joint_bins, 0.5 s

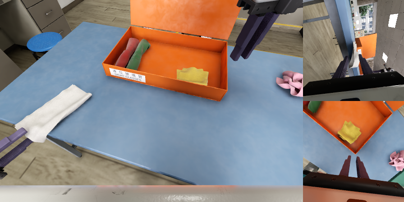R joints 129 43 -119 93 -62 88 27, 476 -249 212, 0 0 -100, 26 -97 0, 22. L joints 137 147 -147 87 -33 68 -24, 325 430 -8, 82 -57 -4, 3 -3 100, 43. Torso joints 302. Base. Head 0 55. Camera 142 0 460, 57 0 -82, 0 -100 0

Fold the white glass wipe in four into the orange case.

128 128 128 128 128 128 128 43 125 127 130 132 129 126 132 40 128 128 128 128 128 128
